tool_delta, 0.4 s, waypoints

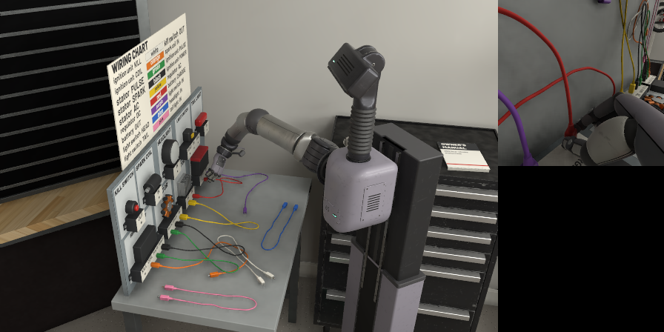R -169 1065 1793, -63 74 25, -3 29 -96, 1, tips 15 29 104, 14 48 105, 5 38 53, -8 36 47. Base. Camera 1122, 0 49 87, 100 1 0

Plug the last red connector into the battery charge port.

R496504502500499500499t503533481i507466477m500500500r500500500 B500500500
